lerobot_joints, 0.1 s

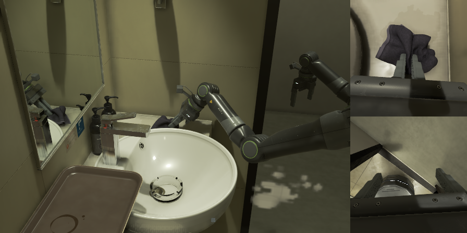R joints 48 11 68 13 -115 8, 641 -234 797, 0 0 -100, 0 -100 0, 110. L joints 47 24 66 -7 -84 43, 731 445 859, 45 48 -75, 72 -69 0, 11. Torso joints 614. Camera -376 1195 1704, 70 -49 -52, -57 -82 0
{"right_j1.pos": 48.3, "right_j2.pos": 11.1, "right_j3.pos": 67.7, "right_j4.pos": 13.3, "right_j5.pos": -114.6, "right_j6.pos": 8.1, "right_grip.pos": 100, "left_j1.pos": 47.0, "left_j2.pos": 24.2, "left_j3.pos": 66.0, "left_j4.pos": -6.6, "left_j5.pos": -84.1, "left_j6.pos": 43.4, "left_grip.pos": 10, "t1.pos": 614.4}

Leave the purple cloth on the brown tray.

{"right_j1.pos": 48.3, "right_j2.pos": 11.1, "right_j3.pos": 67.6, "right_j4.pos": 13.3, "right_j5.pos": -114.5, "right_j6.pos": 8.1, "right_grip.pos": 100, "left_j1.pos": 46.9, "left_j2.pos": 24.3, "left_j3.pos": 66.0, "left_j4.pos": -6.3, "left_j5.pos": -84.2, "left_j6.pos": 43.3, "left_grip.pos": 5, "t1.pos": 614.6}
